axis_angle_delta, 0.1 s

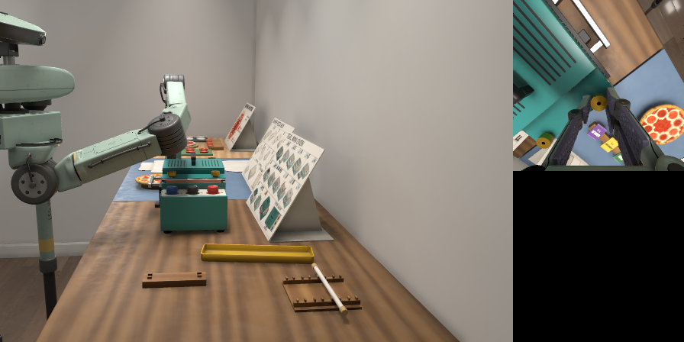R 351 503 177, 0 0 -100, -98 20 0, 24. Base. Camera 1209 -1003 473, -34 92 -20, 94 35 2

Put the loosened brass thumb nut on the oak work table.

position: 0.0 0.1 0.5; rotation: 0.01 -0.01 1.00 24.3; gripper: 2.0
base: 0.0 0.0 0.0
